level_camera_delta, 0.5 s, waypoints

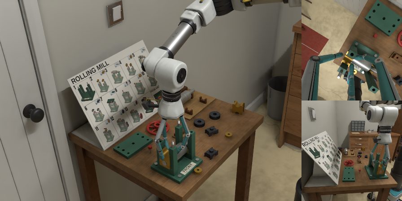R 14 876 1049, -6 100 -7, 63 9 77, 38, tips 0 -40 200, 15 9 199, -15 9 200. Base. Camera 972, -3 54 84, 100 6 0

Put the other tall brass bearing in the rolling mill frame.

R532408539501498499499t500500500i500500500m500500500 B500500500
